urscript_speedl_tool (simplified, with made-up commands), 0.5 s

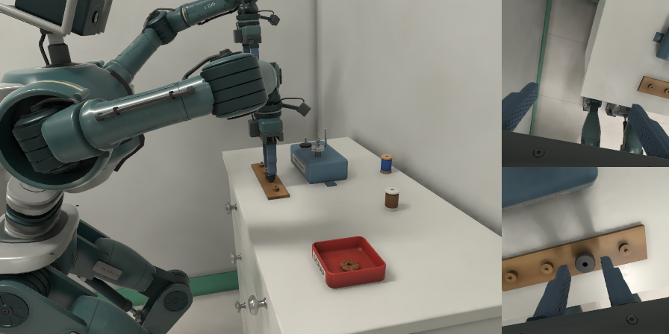R 25 321 861, 0 100 -1, 14 -1 -99, 38. L -6 126 1180, 0 100 0, 19 0 -98, 110. Base. Camera 371, -2 35 94, 100 7 0

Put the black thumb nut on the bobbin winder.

right: speedl(in_tool([-0.001, -0.001, 0.046, 0.00, 0.00, 0.00]), a=5)
right: rq_move(167)
left: speedl(in_tool([0.000, 0.000, 0.000, 0.00, 0.00, 0.00]), a=5)
left: rq_move(0)
set_base([0.000, 0.000, 0.000])
